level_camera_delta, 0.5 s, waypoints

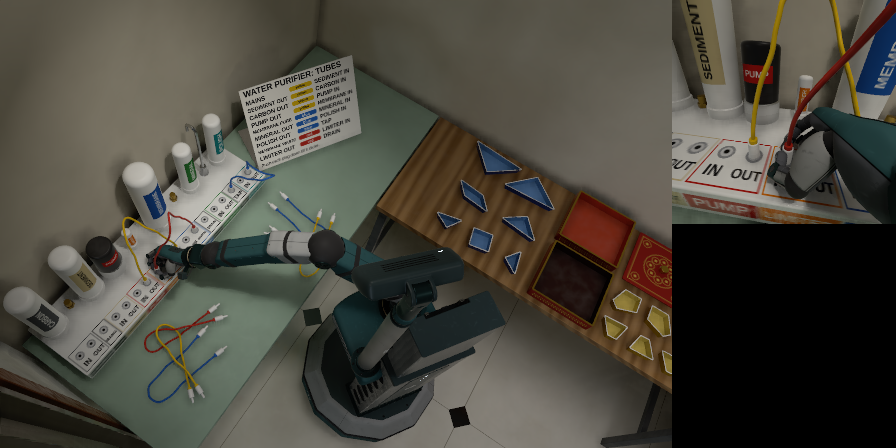R -384 1529 579, -51 78 -37, -70 -11 71, 0, tips 22 37 103, 20 58 107, 6 45 63. Base. Camera 1580, 10 89 45, 99 -11 0

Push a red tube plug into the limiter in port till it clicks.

R503512501499500499500t499513494i502484490m500500500 B500500500
